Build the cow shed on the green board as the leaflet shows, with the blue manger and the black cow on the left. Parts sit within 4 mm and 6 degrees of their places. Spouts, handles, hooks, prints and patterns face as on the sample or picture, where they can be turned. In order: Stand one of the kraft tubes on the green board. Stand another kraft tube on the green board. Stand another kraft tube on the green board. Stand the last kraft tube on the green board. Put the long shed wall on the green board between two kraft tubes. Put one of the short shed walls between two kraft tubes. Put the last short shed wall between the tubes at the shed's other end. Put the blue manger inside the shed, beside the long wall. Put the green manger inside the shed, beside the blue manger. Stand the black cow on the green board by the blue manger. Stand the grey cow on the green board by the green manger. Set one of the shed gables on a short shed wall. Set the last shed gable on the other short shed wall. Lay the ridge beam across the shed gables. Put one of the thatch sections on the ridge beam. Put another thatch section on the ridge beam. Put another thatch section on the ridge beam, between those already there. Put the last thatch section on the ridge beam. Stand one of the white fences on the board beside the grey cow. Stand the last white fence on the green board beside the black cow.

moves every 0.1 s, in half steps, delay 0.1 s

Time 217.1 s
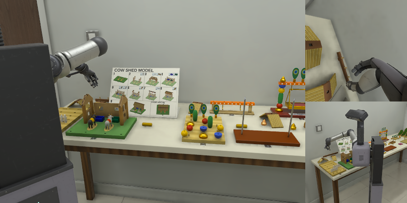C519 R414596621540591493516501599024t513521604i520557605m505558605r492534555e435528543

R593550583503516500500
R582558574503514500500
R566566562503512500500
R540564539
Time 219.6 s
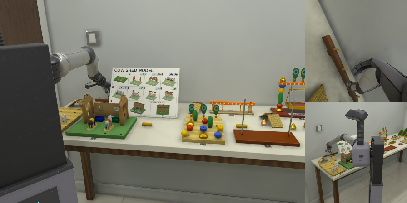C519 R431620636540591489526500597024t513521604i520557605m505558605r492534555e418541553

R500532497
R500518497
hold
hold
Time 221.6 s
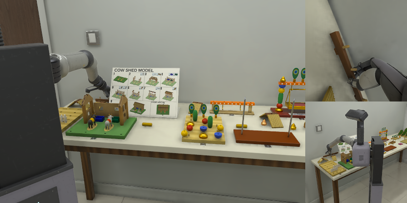C519 R431624636540591490526500597006t513529604i520548605m505547606r492534552e416544554

Rr500500498
hold
Rr500501498
R498486499
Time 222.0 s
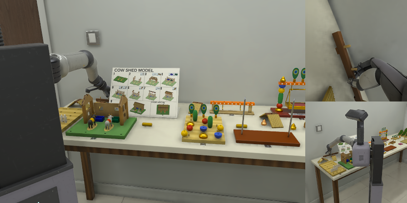C519 R431624636540591490526500597006t513529604i519548605m505547606r492534550e416544554

R498466499
R500436497e533464487
R500404497
R501380496
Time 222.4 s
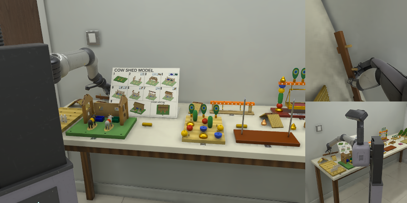C519 R431616636540591490526500597006t513529604i520548605m505547606r492535549e420539552

R500366497
R498362496
R500358497t499506498m500495497e534456476
R500358497
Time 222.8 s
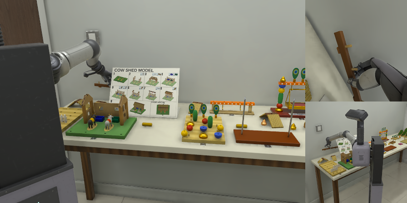C519 R431593636539591490525500597006t513529604i520548605m505547605r492535549e427529548

R500358497
R495360494
R485362486500498500500
R467374471500494500500
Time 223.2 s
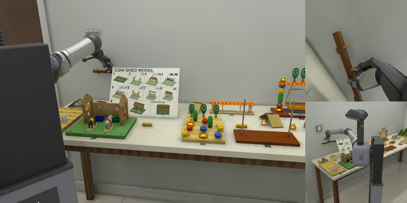C519 R430570636539591490525500597006t513528604i519548605m505546605r492535549e429522545

R440396453500486500500e526468470
R416426435500480500500e534482473
R399456424500478500500e537494473
R392478418500476500500e532500479
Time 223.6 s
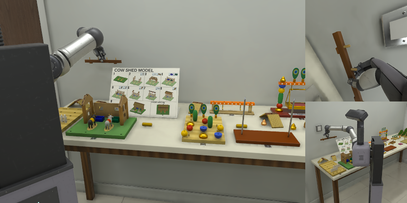C519 R419556627540592494516500599006t513528604i519548605m505546605r492535549e434518540

R387494414500474500500e527516488
R385498413500474500500e518528499
R385500413500474500500e507530508
R387500414500474500500e495514509
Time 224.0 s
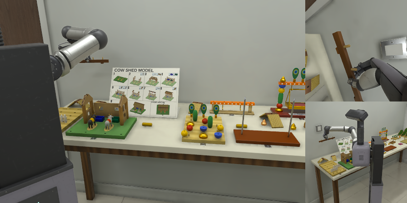C519 R400555613541591500501499600006t513528604i519548605m505546605r492535549e438521539

R387500414500474500500e487494507
R385500413497474500500e477478507
R385500413497474500500
R387500414499474502500
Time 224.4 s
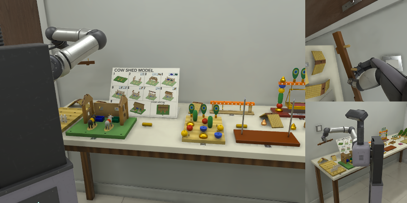C519 R381555599541591506486500599006t513528604i519548605m505546605r492535549e435519540

R387500414500474500500
R387500414500474500500
R387500414500474500500e438452508
R387500414499474502500e431456507
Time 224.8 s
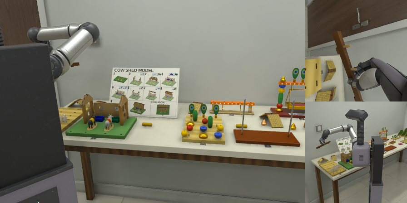C519 R362555586539591513471499596006t513528604i519548605m505546605r492535549e426510541

R387500414499474502500e425458505
R390504417499474502500e422460503
R396512422500476500500e418458497
R410524433500480500500e424468497
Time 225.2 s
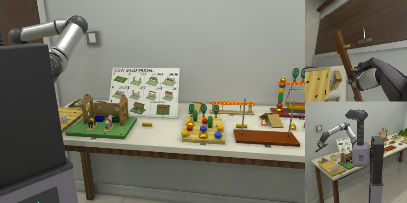C519 R344556572537591518457499590006t513528604i519548605m505546605r492535549e413503542

R432534447497484500500e437480499
R453542463499488502500e455494503
R468550475499492502500e464504507
R480552484e470510509
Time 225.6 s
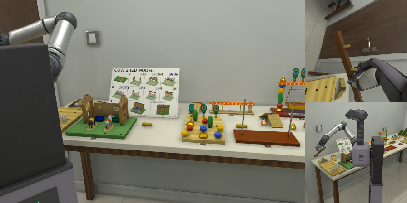C519 R334563565535591520451500587006t513528604i519548605m505546605r492535549e404501542

R487552490e476512512
R495540494500498500500e485510509
R498524496e492508507
hold
